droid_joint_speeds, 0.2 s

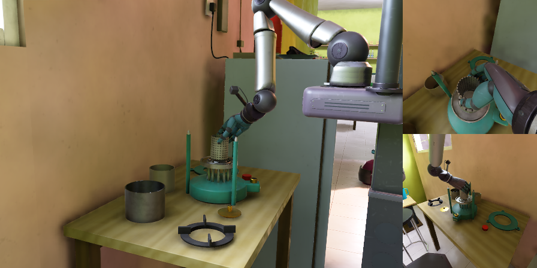R joints 16 62 20 131 23 -68 38, 482 -3 218, 55 31 -78, 50 -87 1, 57, tips 14 9 124, 22 79 126, 4 82 125, -13 77 122, -28 83 110. Torso joints 890. Base. Camera -120 1161 470, 50 -85 -18, -86 -51 2

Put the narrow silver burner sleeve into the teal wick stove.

[-0.01, 0.15, -0.04, -0.08, -0.07, -0.07, 0.03, 0.57, 0.000, 0.000, 0.000, 0.000, 0.000, 0.000, 0.000, 0.000, 0.000, 0.000, 0.000, 0.000, 0.000, 0.000, 0.000, 0.000, 0.000, 0.000, 0.00]
